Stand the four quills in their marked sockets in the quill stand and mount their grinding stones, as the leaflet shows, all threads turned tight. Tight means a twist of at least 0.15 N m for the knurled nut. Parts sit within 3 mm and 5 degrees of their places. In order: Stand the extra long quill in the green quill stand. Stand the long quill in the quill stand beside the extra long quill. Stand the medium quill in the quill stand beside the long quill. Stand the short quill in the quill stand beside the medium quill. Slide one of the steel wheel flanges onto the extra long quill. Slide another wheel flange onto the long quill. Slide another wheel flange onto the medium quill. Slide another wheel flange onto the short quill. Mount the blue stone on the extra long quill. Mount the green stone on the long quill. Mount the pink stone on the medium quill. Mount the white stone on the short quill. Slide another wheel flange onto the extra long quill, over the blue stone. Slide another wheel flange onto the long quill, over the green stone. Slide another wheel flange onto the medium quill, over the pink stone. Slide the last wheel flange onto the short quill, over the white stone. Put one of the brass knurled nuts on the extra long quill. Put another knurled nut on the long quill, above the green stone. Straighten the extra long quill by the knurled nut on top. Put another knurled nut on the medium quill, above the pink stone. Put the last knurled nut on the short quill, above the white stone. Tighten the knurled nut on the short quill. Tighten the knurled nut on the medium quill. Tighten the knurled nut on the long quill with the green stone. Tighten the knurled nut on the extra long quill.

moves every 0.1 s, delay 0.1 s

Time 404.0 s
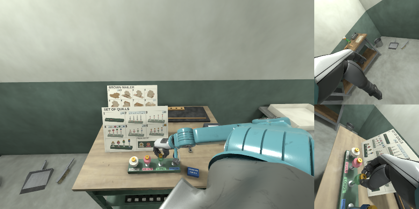C536 R505645336500600500428500569014t515532624i524561625m507560625e594582308 L365576198499600501597501475096t515512623i521394624m504394625e420512127 E454536

R500500501501555499500t502512497e463568448
R499500500500555499500
R499500499500554500500t503511497
R499500498500537500500t503510497i499494498
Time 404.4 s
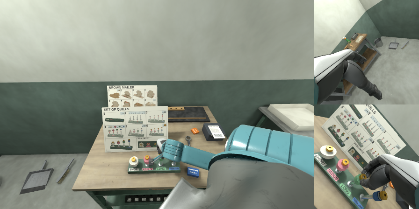C536 R505645336499600500499500600014t513532624i524561625m507561625e575607288 L365577198499600501597501475096t515512623i521394624m504394625e420512127 E454536

R498500498500516499500t504509497
Rt504509498i499495499m499496498
hold
Rt504508498i499496499
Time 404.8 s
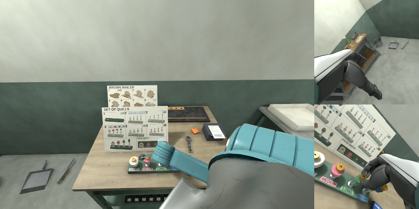C536 R505645336500600501513499599014t513532624i524561626m506561625e570610286 L365577198499600501597501475096t515512623i521394624m504394625e420512127 E454536

R499500500499499500500t502503499i500498499m500499499
R500500500499498500500t500499500i500500499m501500501e504498505
R500500500500494500500t500499500i500501500m501501501
R500500500500488500500t500498500i500502500m500502500
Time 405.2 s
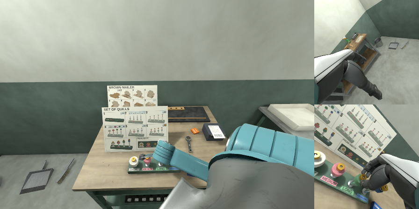C536 R505645336500600500508500600017t513530624i524562625m507561626e572609288 L365577198499600501597501475096t515512623i521394624m504394625e420512127 E454536

R500500500500474500500t500498500i500503500m500503500
R501500500500458500500t500497500i500503500m500504500
R501500500500449500500i500503500e549447539
R500500500499447500500t501499500
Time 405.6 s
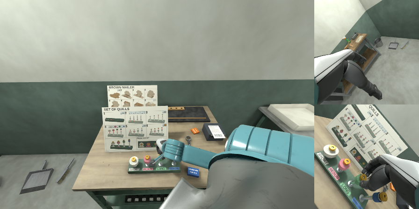C536 R505645336501600501456500590023t513527624i524565625m507565626e587595298 L365577198499600501597501475096t515512623i521394624m504394625e420512127 E454536

R500500500499446500500t502500500i499501500
R499500499499447501500
R499499499499455501500
R500499501499466501500
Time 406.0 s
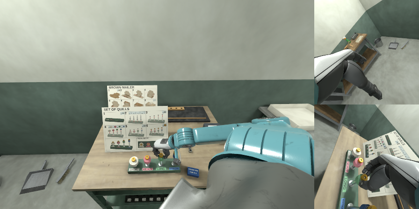C536 R505645335501600500407501537024t515527624i524566625m507566626e593568320 L365577198499600501597501475096t515512623i521394624m504394625e420512127 E454536

R501499502499471501500
R501500502500473500500
R501500502500474500500
R501500501500473500500
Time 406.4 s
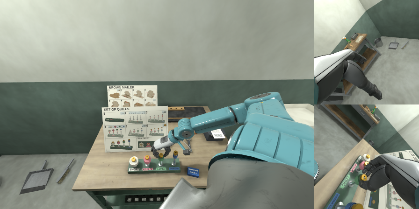C536 R505645336501600500400501502024t515527624i523566625m507566626e589560327 L365577198499600501597501475096t515512623i521394624m504394625e420512127 E454536

R500499501500473500500
R499500499499471500500
R499500499499462501500
R499500499500452501500
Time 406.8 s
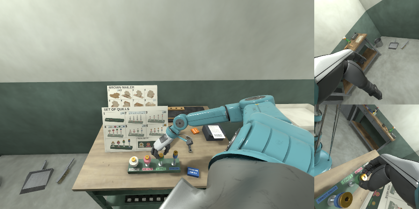C536 R505645336501600500412500453024t515527624i523566625m507566626e584566329 L365577198499600501597501475096t515512623i521394624m504394625e420512127 E454536

R499499500500447500500
R500500500500446499500
R500500500500446499500
R500500500500447500500e458513512
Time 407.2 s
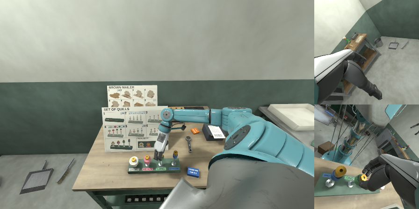C536 R505645336500600500461499408024t515527624i523566625m507566626e574576331 L365577198499600501597501475096t515512623i521394624m504394625e420512127 E454536

R500500501501447499500
R500500501501450499500
R500500500501468499500
R500501500501488499500
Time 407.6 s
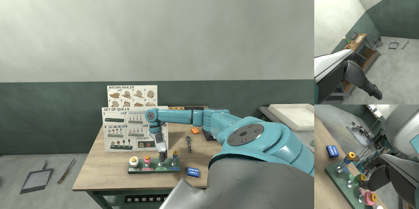C536 R505645336500600499535499406024t515527624i523566625m507566626e556581335 L365577198499600501597501475096t515512623i521394624m504394625e420512127 E454536

R501501500
hold
hold
hold
R500500500500501500500t500505500i500495500m500494499
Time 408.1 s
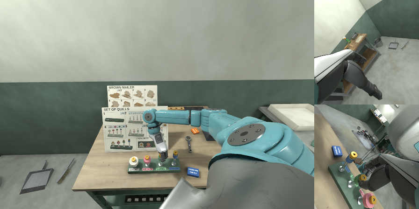C536 R505645336500600500536500407024t515527624i523566625m507566626e556581335 L365577198499600501597501475096t515512623i521394624m504394625e420512127 E454536

hold
R500500501500502500500t500505500i500495500m500496500
R500500500500507500500t501503499i500499499m500500499
R500501500500525500500t501510497i499497498m499497498
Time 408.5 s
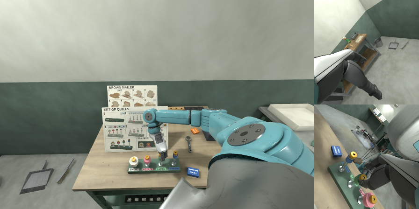C536 R505645336500600500532500405016t515530625i524562625m507561625e556581335 L365577198499600501597501475096t515512623i521394624m504394625e420512127 E454536

R501501500500543500500t502516495i499494498m499494497
R501500500500552500500t502515495i499492498m500493498e539486494
R501500500500555500500t504515495m500492497
R500500500500555500500t506515495i498492497
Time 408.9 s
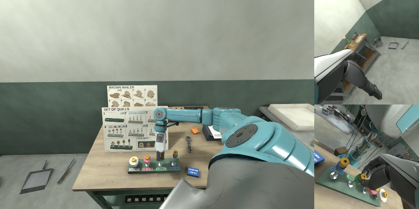C536 R505645336501600500473500404013t512533623i524561625m506561625e566578333 L365577198499600501597501475096t515512623i521394624m504394625e420512127 E454536

R500500500500555501500
R500500500500554501500t508515496
R501500500500552500500
R500500500500544500500
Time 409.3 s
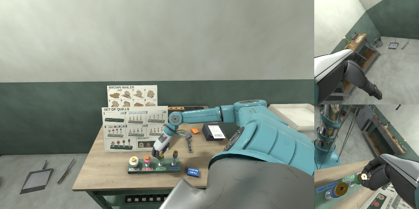C536 R505645336501600500409501460012t511533623i524560624m506561624e585564329 L365577198499600501597501475096t515512623i521394624m504394625e420512127 E454536

R500500500500534501500
R500500499500528501500t509515495i499493498
R500500498500527501500e508497494
R500500497500529501500t510513496m500495498
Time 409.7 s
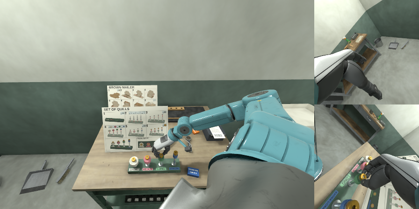C536 R505645336501600500400501504011t511534623i525561625m506558624e589558328 L365577198499600501597501475096t515512623i521394624m504394625e420512127 E454536

R499500498500532500500t510512497m500497499e512520482
R499500499500534500500t511511497i498493498
R500500501501531500500t512510497
R501500501501524500500t508508498i498492498
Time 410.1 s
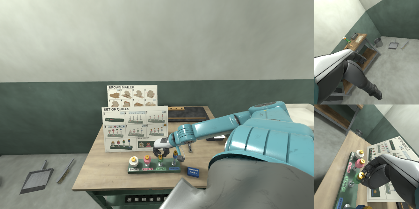C536 R505645336500600499410500543008t514536623i525562625m506556623e592565322 L365577198499600501597501475096t515512623i521394624m504394625e420512127 E454536

R500500500500520500500t501507498i499493498
R500500499500519500500t498505499i499495499m500500501
R500500499500519500500t499503499
R500500499501518499500t500501500i499497500
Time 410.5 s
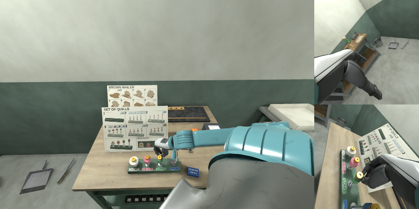C536 R505645336499600499429500570002t515540622i523558625m506555623e594580310 L365576198499600501597501475096t515512623i521394624m504394625e420512127 E454536

R500500500501527499500t501499501i500498500m500501501
R500501500500542499500t501498501i500499500
R499501499500551499500t501498501
R499500498500554499500t501494502i500503501m500504501
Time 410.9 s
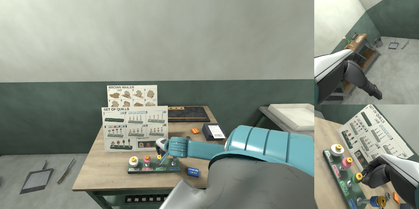C536 R505645336500600500466500594003t514539623i523557625m506556624e588593300 L365576198499600501597501475096t515512623i521394624m504394625e420512127 E454536

R499500498500541499500t501493502
R498501498500519499500t502493501
R499501498t503493501
Rt504493501
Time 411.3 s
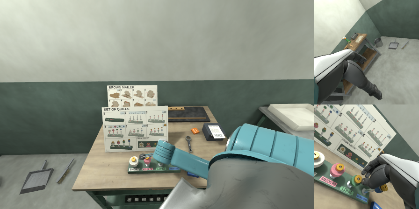C536 R505645336500600500512500599011t513534624i523560626m506560625e571609289 L365576198499600501597501475096t515512623i521394624m504394625e420512127 E454536

R499500499500500500500
Rt504497501
Rt504498501
R500500500500500500500t504499501
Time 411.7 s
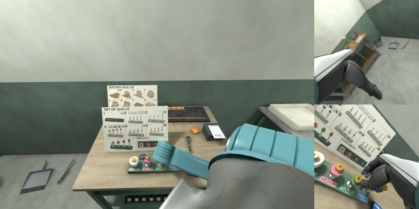C536 R505645336500600501513499599014t514531625i523560626m506560625e571609289 L365576198499600501597501475096t515512623i521394624m504394625e420512127 E454536

Rt504500501
hold
Rt504501500
hold
Rt503498500i500504500m500504500
Rt503491499i500510500m500509500
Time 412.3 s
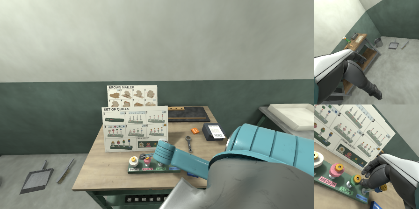C536 R505645336500600501513499599014t515531625i523560626m506560625e571609289 L365576198499600501597501475096t515512623i521394624m504394625e420512127 E454536

Rt503484499i500514500m500514500
Rt503483499
Rt503487499m500506500
Rt499498500
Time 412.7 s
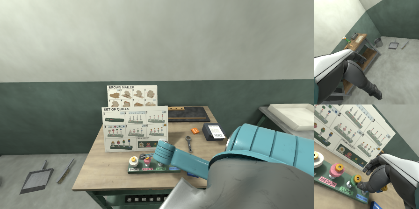C536 R505645336500600501513499599043t518516624i523574626m506574625e571609289 L365576198499600501597501475096t515512623i521394624m504394625e420512127 E454536

Rt497504501
hold
Rt498504500
hold
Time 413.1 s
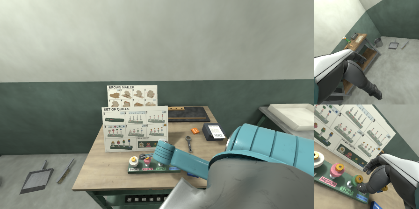C536 R505645336500600501513499599042t515518625i523574626m506574625e571609289 L365576198499600501597501475096t515512623i521394624m504394625e420512127 E454536

hold
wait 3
R500487500i500498500m500499500
R500472500t500505499i500496499m500497499
R499464499t500501500i500499500m500499500
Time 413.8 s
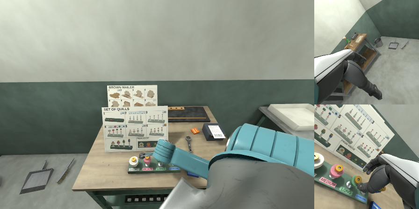C536 R505639336500600501513499599038t515520624i523572625m506573625e570609290 L365576198499600501597501475096t515512623i521394624m504394625e420512127 E454536

R497465497t500504500i500498500m500498500
R492485494t500499500i500501500m500500501
R490509492t500499500e493503499
R493524494499500499500e500502495
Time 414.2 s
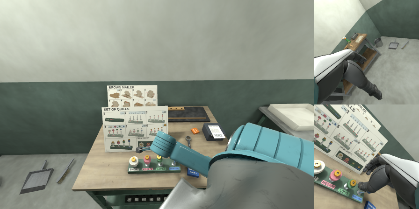C536 R502633334500600501513499599036t515522624i523572625m506573626e566610292 L365576198499600501597501475096t515512623i521394624m504394625e420512127 E454536

R498528497e505500492
R499527499
R500523500
R500513500
